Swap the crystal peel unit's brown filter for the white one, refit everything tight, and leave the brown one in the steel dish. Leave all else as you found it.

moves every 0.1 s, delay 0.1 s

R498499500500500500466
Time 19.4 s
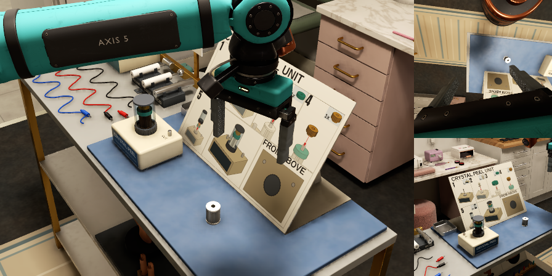C536 R516634424500600500419500559110

R496500505500505500500
R491501514500512500500
R483503528500523500500
R475506541500533499500
R469508552500540499500
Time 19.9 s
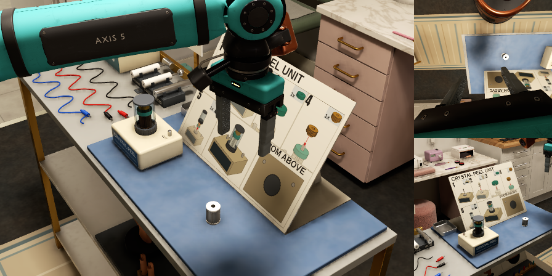C536 R512635430500600500431500573076

R466510558500543499500
R465511561501544500500
R465512562501544500500
R465512562501544500500
R465512562501544500500
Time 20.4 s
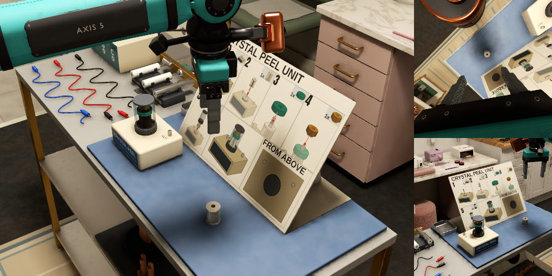C536 R497640458500600499496501600076

R464512562501544500500
R464513562501544500500
R465513562501544500500
R465514561500544500500
R465515561500543500500
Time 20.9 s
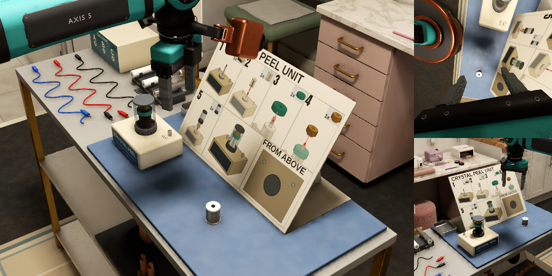C536 R483646482501600500554500584076

R465516561501543500500
R466517561501544500500
R466518559501544501500
R470519554501544501500
R474519546501544501500
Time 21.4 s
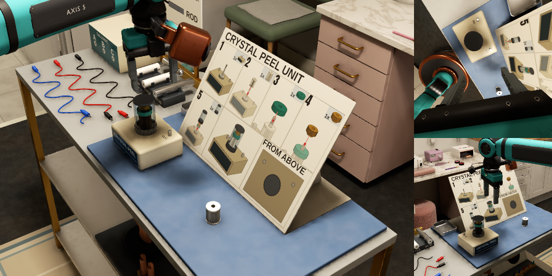C536 R468653509501600499595499532076

R480517535501539501500
R486516523501532501500
R493512513500521501500
R497506505
hold
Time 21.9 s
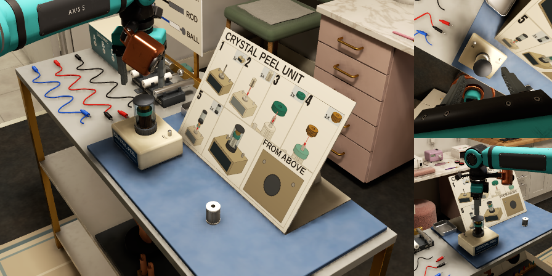C536 R461661521500600499598500482076

R499499499501500500500
hold
hold
R500499499500500500500
hold
hold
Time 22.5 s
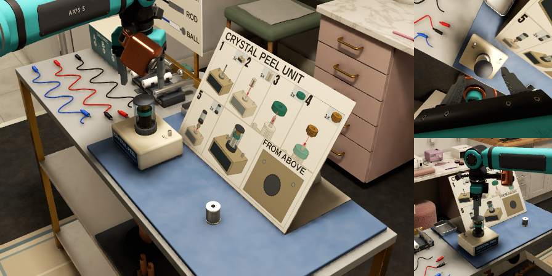C536 R461661521500600500598500482076

R500498499
hold
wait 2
R498505497
R498513496
R498525496
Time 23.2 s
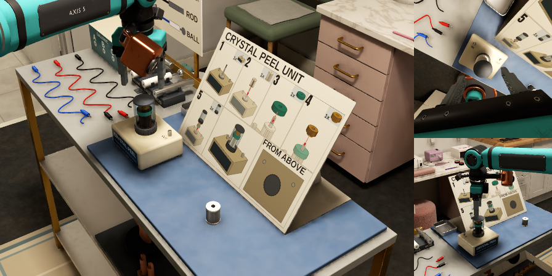C536 R461663521500600500598500482076

R499534498
R499537499
R499534499
R499526499
R500517499
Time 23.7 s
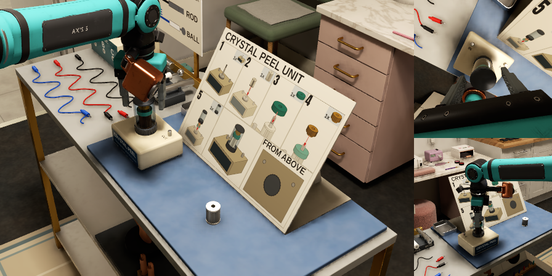C536 R461676521500600500598500482076

R500509499
hold
hold
R499499499500500500460
R499499499500500500460
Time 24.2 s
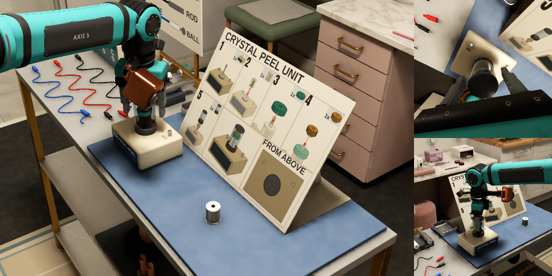C536 R461680520500600500598500482066

R500499499500500500460
R499499499500500500460
R499499499500500500490
R499499499500500500490
R499499499500500500490
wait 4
R499499499500491500500
R499498499500479500500
R500498499500461500500
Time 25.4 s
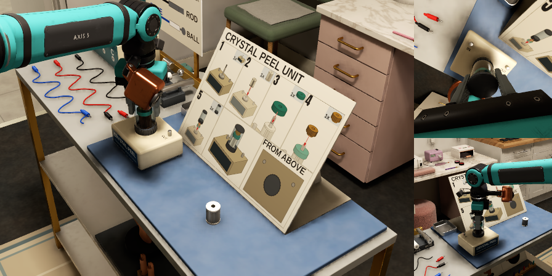C536 R461680520500600500600500491050

R500498499500447500500
R500498499500438500500
R500498499500435500500
R499498499500435500500
R499498499500436500500
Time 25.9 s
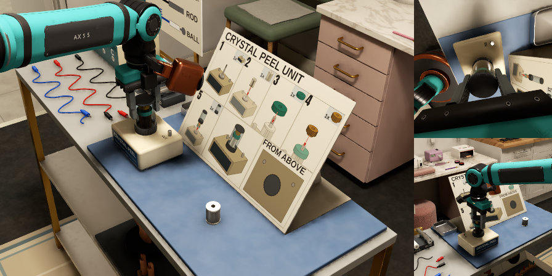C536 R461680521500600500570500571050

R499498499500436500500
R499498499500436500500
R499498499500435500500
R499498499500436500500
R499498499500436500500
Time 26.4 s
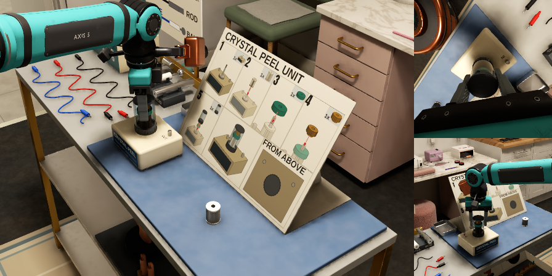C536 R461680521500600500479500598050

R499498499500436500500
R499498499500435500500
R499498499500435500500
R499498499500436500500
R499498499500436500500
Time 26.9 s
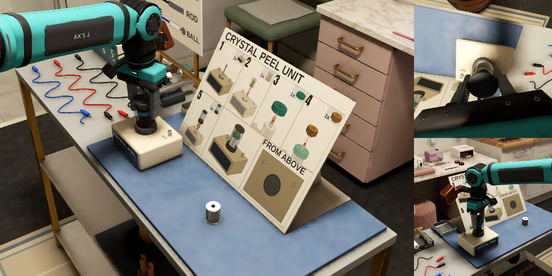C536 R461680521500600500407500537050

R499498499500436500500
R499498499500436500500
R499498498500436500500
R499498498500436500500
R499498498500435500500
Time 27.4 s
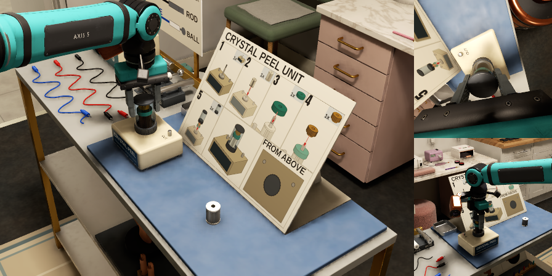C536 R461679521500600500418500443050

R499498498500435500500
R499498498500436500500
R499498498500436500500
R499498498500436500500
R499498498500436500500
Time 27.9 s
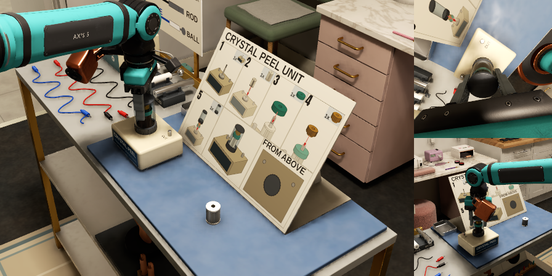C536 R461679521500600500502500400050

R499498498500436500500
R499498498500439500500
R499498498500457500500
hold
hold
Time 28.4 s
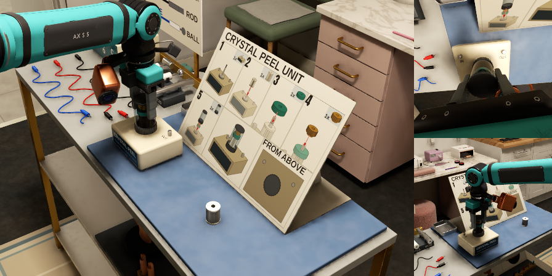C536 R461679520500600500570500429050

R499499499500499500500
hold
hold
R499499499500503500512
R499499499500509500500
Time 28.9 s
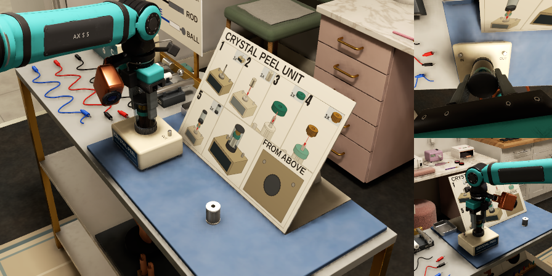C536 R461679520500600500571500429050

R499499499500527500500
R499499499500546500500
R499499499500559500500
R500499499500564500500
R500499499500564500500
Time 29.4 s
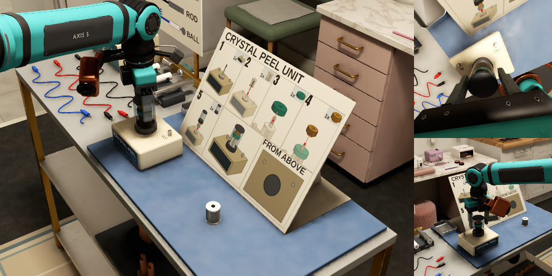C536 R461679520500600500514500401062

R500499499500564500500
R499499499500563500500
R499498499501563500500
R500499499501563499500
R500499499501563499500
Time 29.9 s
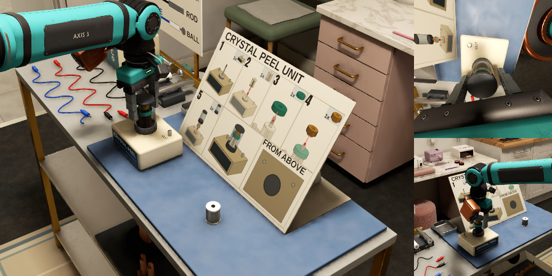C536 R461679520500600500426500433062

R500499499501563500500
R499499500501563500500
R499499500500564500500
R499499499500564499500
R500499499500563499500
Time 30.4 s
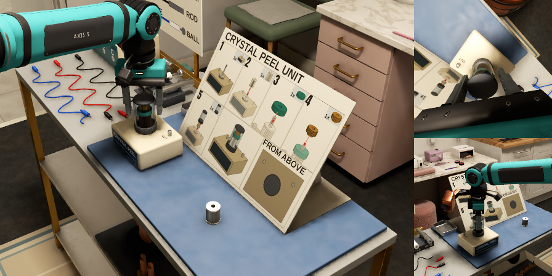C536 R461679521500600499403500523062

R500499499501563499500
R500499499501563499500
R499499499500563499500
R499498499500563500500
R499499500500563500500
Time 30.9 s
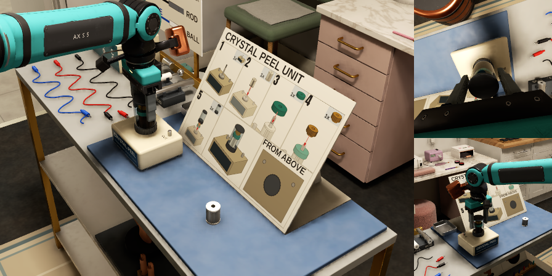C536 R461679520500600500464500593062

R500499500500564500500
R500499500500560499500
R500499499500542499500
R499499499500520500460
R499499499499503500460
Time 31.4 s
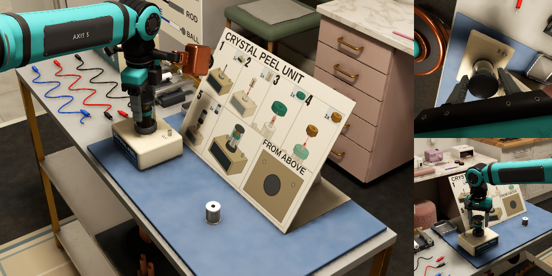C536 R461679521500600501537499593052

R500499499499492500460
R499499499500473500490
R499499499500455500490
R499499499500442500490
R499499499500437500500
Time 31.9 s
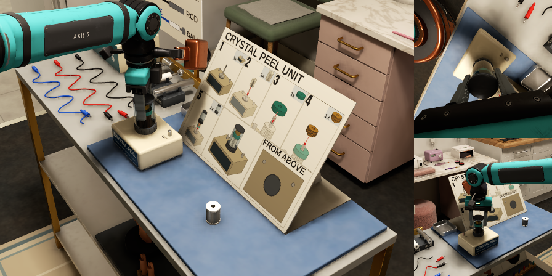C536 R461679521500600500503500600050

R499499499500436500500
R500499499500436500500
R500499499500436500500
R500499499500437500500
R499499499500437500500
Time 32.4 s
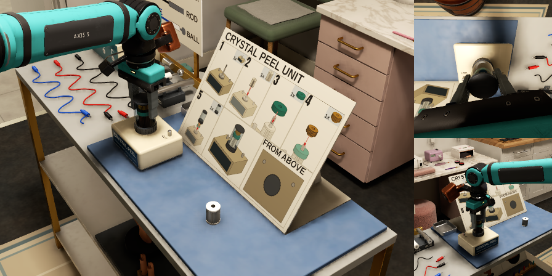C536 R461679521500600500414500551050

R499499499500437500500
R499499499500436500500
R499499499500436500500
R499499499500436500500
R499499499500437500500
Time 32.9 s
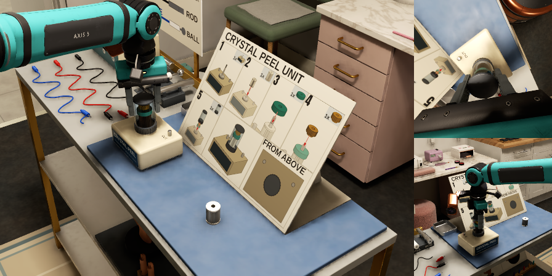C536 R461679521500600500409500458050

R499499499500437500500
R499499499500437500500
R499499499500437500500
R499499499500437500500
R499499499500436500500
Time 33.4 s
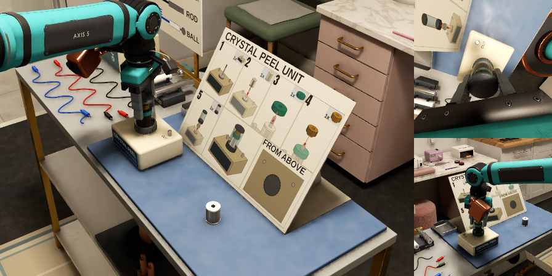C536 R461679521500600500483500401050

R499499499500436500500
R499499499500437500500
R499499499500440500500
R499499499500458500500
hold
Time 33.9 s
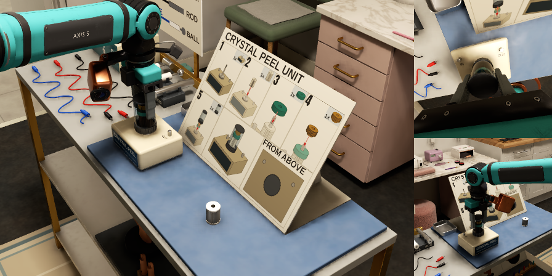C536 R461679521500600500567500426050

R499499499500494500500
hold
hold
R499499499500503500512
R499499499500509500500
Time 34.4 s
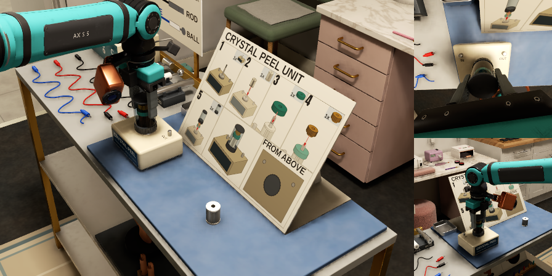C536 R461679521500600500571500429050

R499499499500527500500
R500499499500546500500
R500499499500558500500
R500499499500563500500
R499499499501563500500
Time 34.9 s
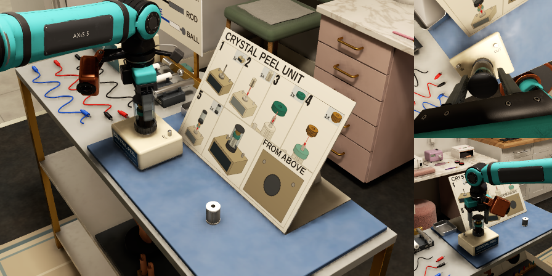C536 R461679521500600499523499403062

R499499499501564500500
R499498499501563500500
R500498499501563500500
R500499499501563500500
R500499499501564500500
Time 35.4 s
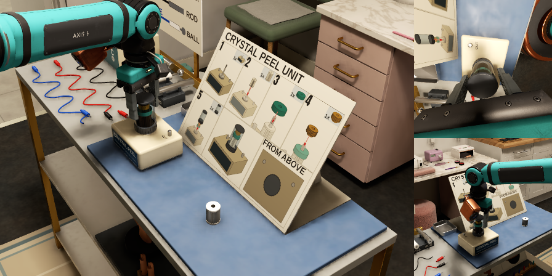C536 R461679521500600500426500433062

R499499499500564500500
R499499499500563500500
R499499500500563500500
R500499500501563499500
R500499499501563499500
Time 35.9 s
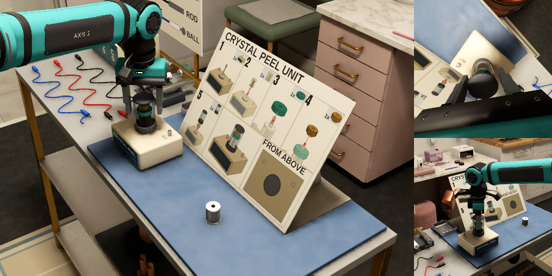C536 R461679521499600499403500523062

R499499499500563499500
R499499499500563499500
R499499500500563499500
R500499499500563499500
R499498499500564500500
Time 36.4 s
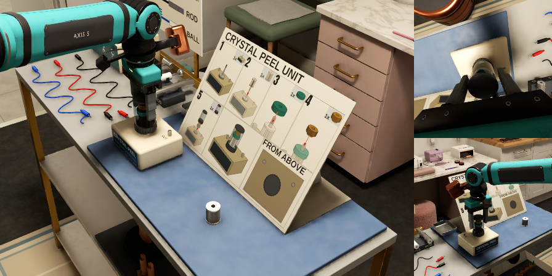C536 R461679521500600500464500593062

R500499499500564500500
R499499499500560499500
R500499499500541499500
R499499499500520500460
R500499500500503500460
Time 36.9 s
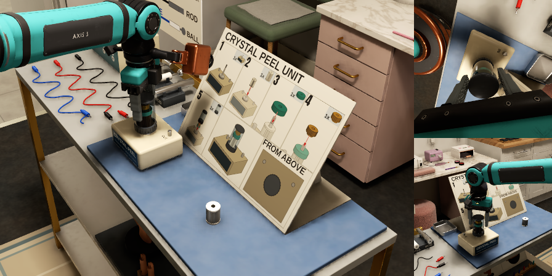C536 R461679520500600500536500593062

R500499500500492500460
R499499499500472500490
R499499499500452500490
R499498499500438500490
R499498499500433500500
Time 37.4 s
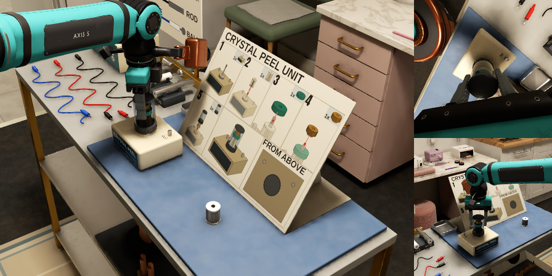C536 R461679521500600500501500600050

R499498499500433500500
R499498499500433500500
R499499499500433500500
R499499499500432500500
R499499499500433500500
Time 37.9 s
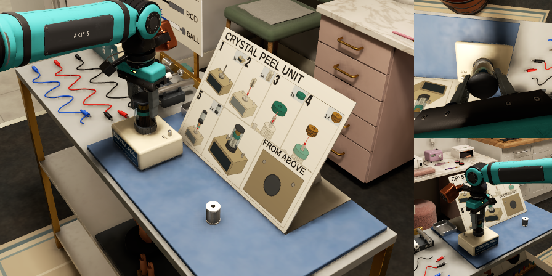C536 R461679521500600500410500543050

R499498499500433500500
R499498499500433500500
R499497499500432500500
R499497499500432500500
R499496499500433500500
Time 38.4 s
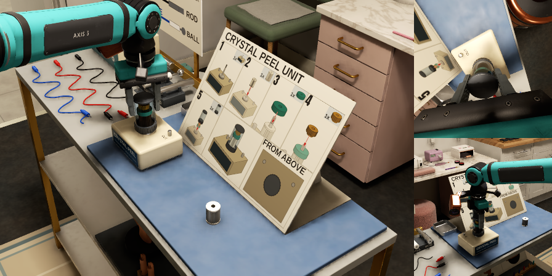C536 R461679521500600500411500454050

R499496499500433500500
R499496499500437500500
R499496499500455500500
hold
hold
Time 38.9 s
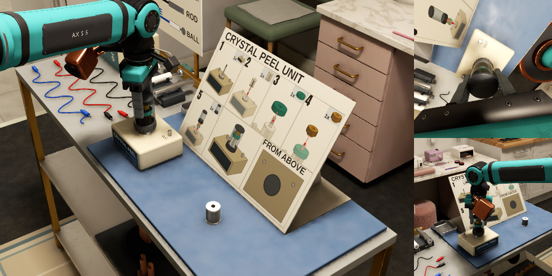C536 R461678521500600500481500402050

hold
R500499499
R500497499
R500490499
R500480499500501500500
R499465499500507500500
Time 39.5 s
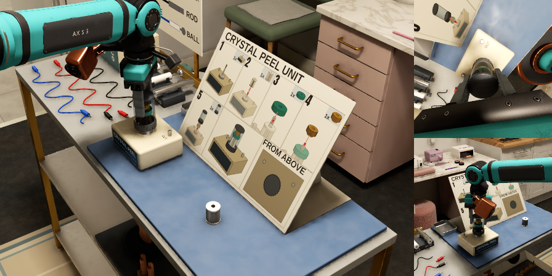C536 R461675521500600500481500402050

R499453499500516500500
R499446500500529500500
R501449498500538500500
R508465489500543500500
R518484478500545499500
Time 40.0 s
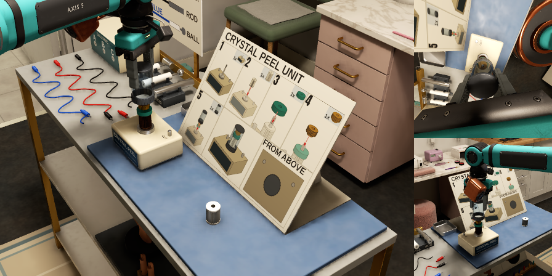C536 R461655520500600499442499418050

R529505464501546499500
R537520454500546499500
R541531448500546500500
R542537447500545500500
R542541448500545499500
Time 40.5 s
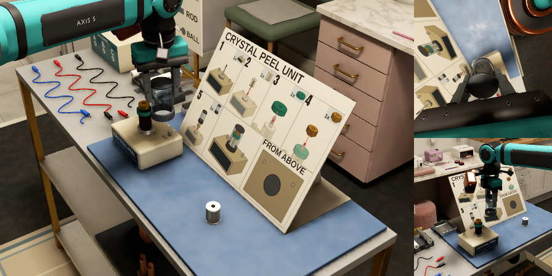C536 R477664501499600500403499475050

R541543449500545499500
R539545451499546499500
R537546453499544499500
R531545460499538499500
R524542469499529498500
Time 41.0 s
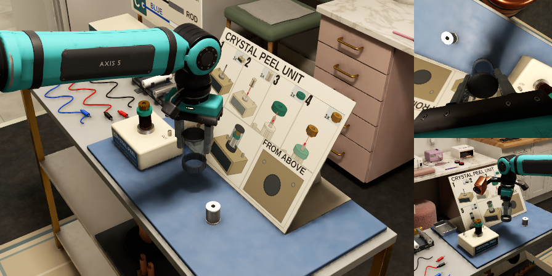C536 R494683481499600500409499541050

R515535481499517498500
R507528491
R501516497
R499507499
hold
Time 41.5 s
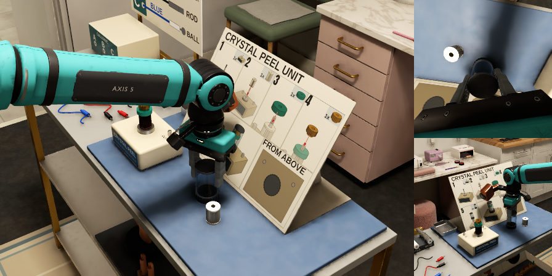C536 R498695476500600499416501555050

hold
hold
R499499500500500500500
R498499500
hold
hold
R499499500500500500512
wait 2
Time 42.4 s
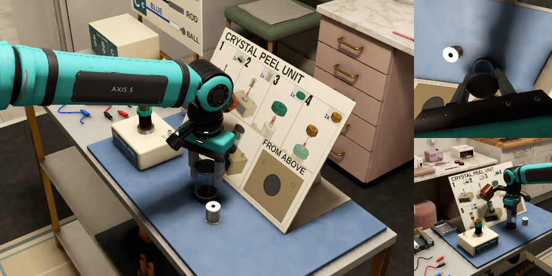C536 R498695476500600500416500554062

hold
R499495500500504500500
R499489500500512500500
R499478500501523500500
R499467499501534500500
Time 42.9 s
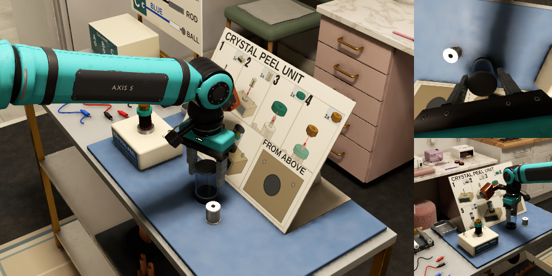C536 R498692476500600500424500564062

R493460505500541500500
R485458517500544500500
R473461532500545500500
R463465543500546499500
R456470551500546500484
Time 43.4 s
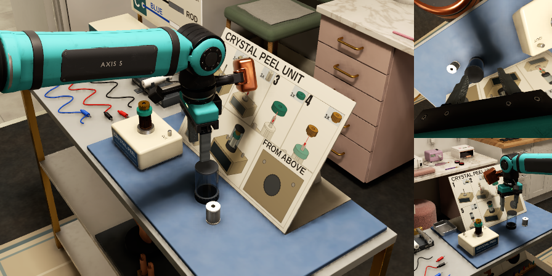C536 R491675485500600500479500598062

R452474555500546500500
R451479557500546500500
R451483557500546500500
R454489554500546501500
R459495548501545501500
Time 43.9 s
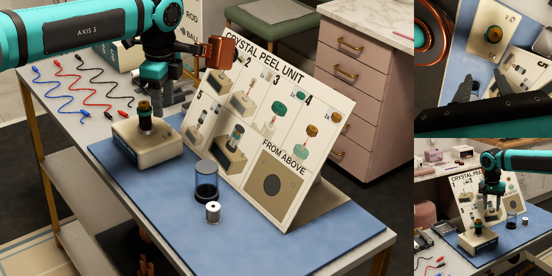C536 R470666510501600500547500588046

R468502537501541501500
R478508525501534500500
R488509513500524501500
R495506506
hold
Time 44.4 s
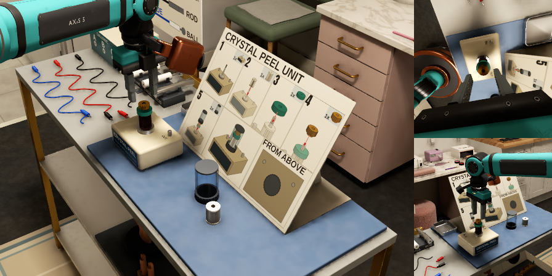C536 R461669521500600500582500557046

hold
hold
R500507499
R500515498
R500519498
R500517498
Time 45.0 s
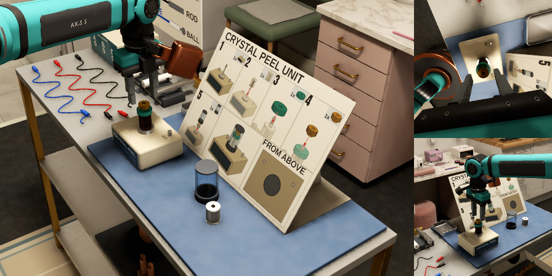C536 R461672521500600500582500557046

R500510499
hold
hold
R499499499500500499460
R499499499500500499460
